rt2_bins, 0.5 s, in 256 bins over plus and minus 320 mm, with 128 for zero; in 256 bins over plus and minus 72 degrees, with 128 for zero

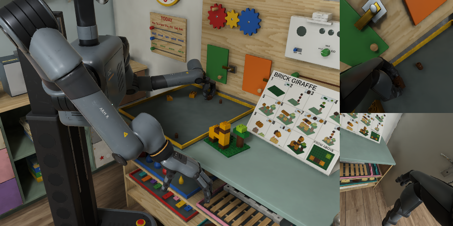R 395 -315 871, 0 0 -100, 100 0 0, 96, tips 17 -13 122, 29 106 123, 6 107 125, -18 107 121. L 455 630 725, 0 1 -100, -62 -78 -1, 25, tips 16 -27 123, 26 -69 124, 6 -69 124, -13 -40 63. Base. Camera 438 -987 1464, -11 88 -47, 99 12 -1

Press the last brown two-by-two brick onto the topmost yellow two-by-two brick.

0 128 128 128 128 128 128 0 128 128 128 128 128 128 128 128 128 128 128 128 128 128 131 128 128 128 227 128 128 128 128 128 128 128 128 128 128 128 126 128 128 128
